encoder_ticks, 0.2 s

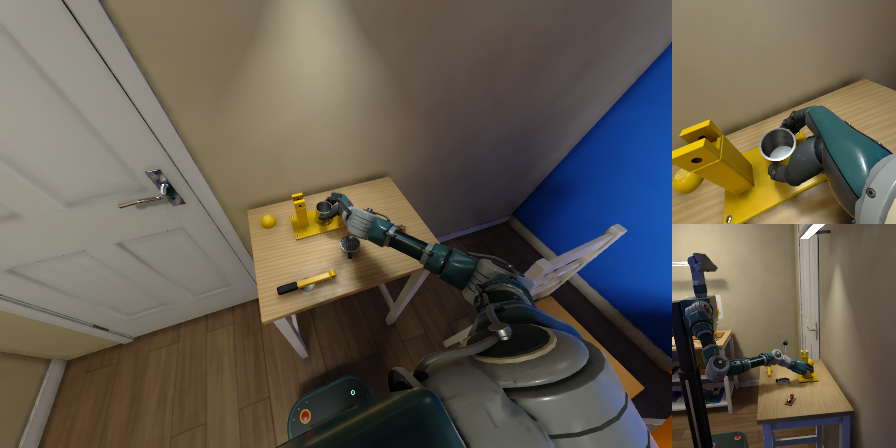R joints 23 45 -42 96 5 -38 113, 631 -188 61, 50 57 -65, 76 -65 3, 51, tips 15 13 124, 24 80 125, 5 79 125, -10 43 56, -22 42 51. Torso joints 786. Camera 122 -32 651, 58 -22 -78, -36 -93 0
2311,2562,1570,3142,2110,1616,3336,51,15,13,124,24,80,125,5,79,125,-10,43,56,-22,42,51,786

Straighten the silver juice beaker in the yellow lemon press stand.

2320,2561,1562,3141,2119,1603,3327,36,16,32,121,23,72,125,5,72,123,-10,44,56,-22,42,51,786
